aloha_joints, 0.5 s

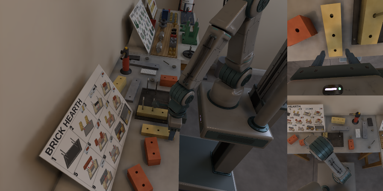R joints -45 21 1 132 -1 27 45, 318 259 38, 0 0 -100, 2 -100 0, 67. Torso joints 513. Base. Camera 397 753 683, 8 -73 -68, -98 -17 6
[-0.782, 0.363, 0.010, 2.301, -0.016, 0.475, 0.789, 0.61, 0.513, 0.000, 0.000, 0.000]

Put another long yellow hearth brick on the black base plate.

[-0.780, 0.411, 0.010, 2.310, -0.020, 0.419, 0.783, 0.61, 0.513, 0.000, 0.000, 0.000]
